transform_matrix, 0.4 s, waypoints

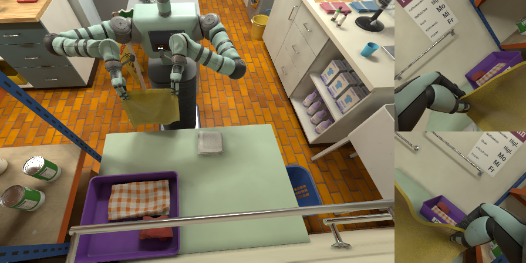R 478 -182 1112, 33 18 -93, 94 -1 33, 0, tips 13 32 105, 18 41 105, 6 41 105. L 474 26 1121, 32 -16 -93, -94 0 -33, 0, tips 13 -33 106, 19 -42 106, 2 -41 105. Base. Camera 1023 79 1716, -50 5 -86, 8 100 1
right matrix: -0.053 0.943 0.328 0.478 0.984 -0.005 0.175 -0.182 0.167 0.332 -0.928 1.112; gripper: 0.000; thumb: 0.013 0.032 0.105; index: 0.018 0.041 0.105; middle: 0.006 0.041 0.105
left matrix: -0.057 -0.945 0.323 0.474 -0.987 0.003 -0.163 0.026 0.153 -0.328 -0.932 1.121; gripper: 0.000; thumb: 0.013 -0.033 0.106; index: 0.019 -0.042 0.106; middle: 0.002 -0.041 0.105
base: 0.000 0.000 0.000

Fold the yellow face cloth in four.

right matrix: -0.051 0.948 0.315 0.475 0.985 -0.004 0.171 -0.182 0.164 0.319 -0.933 1.115; thumb: 0.016 0.062 0.089; index: 0.016 0.022 0.095; middle: 0.005 0.032 0.099
left matrix: -0.054 -0.951 0.304 0.472 -0.987 0.004 -0.160 0.026 0.151 -0.309 -0.939 1.124; thumb: 0.016 -0.066 0.089; index: 0.015 -0.021 0.094; middle: 0.004 -0.033 0.100
